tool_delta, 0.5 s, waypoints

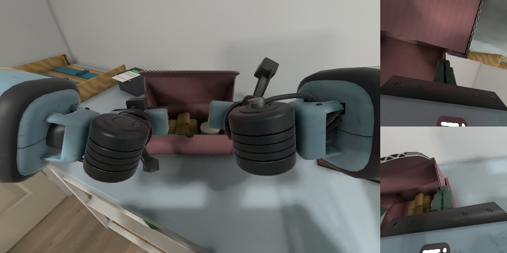R 98 211 330, 6 39 92, 100 5 -8, 2. L -103 227 341, -2 35 94, -100 4 -4, 2. Base. Head 0 40. Camera 332, 0 64 77, 100 0 0

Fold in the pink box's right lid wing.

R491502500503507496534 L508502501503494503501 B500500500
